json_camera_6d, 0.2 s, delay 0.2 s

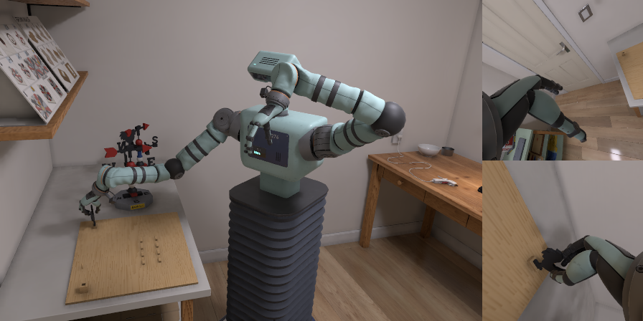R -596 207 1497, -7 70 71, -96 15 -25, 18, tips 13 24 104, 18 54 105, 3 56 105. L 49 -40 1008, -4 94 35, 63 -25 74, 81, tips 13 10 103, 18 -89 104, 3 -90 105. Base. Camera 807, 4 -94 -34
{"right": {"position": [-0.596, 0.207, 1.497], "rotation": [0.281, 0.700, -0.656, -0.957, 0.153, -0.247], "gripper": 0.018, "thumb": [0.013, 0.024, 0.104], "index": [0.018, 0.054, 0.105], "middle": [0.003, 0.056, 0.105]}, "left": {"position": [0.049, -0.040, 1.008], "rotation": [-0.775, -0.246, 0.582, 0.631, -0.247, 0.736], "gripper": 0.081, "thumb": [0.013, 0.010, 0.103], "index": [0.018, -0.089, 0.104], "middle": [0.003, -0.090, 0.105]}, "base": [0.000, 0.000, 0.000]}

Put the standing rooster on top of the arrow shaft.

{"right": {"position": [-0.596, 0.225, 1.503], "rotation": [0.282, 0.699, -0.657, -0.957, 0.152, -0.249], "gripper": 0.019, "thumb": [0.013, 0.023, 0.104], "index": [0.018, 0.055, 0.105], "middle": [0.004, 0.055, 0.105]}, "left": {"position": [0.049, -0.040, 1.008], "rotation": [-0.775, -0.246, 0.582, 0.631, -0.246, 0.736], "gripper": 0.081, "thumb": [0.013, 0.010, 0.103], "index": [0.018, -0.089, 0.104], "middle": [0.003, -0.090, 0.105]}, "base": [0.000, 0.000, 0.000]}
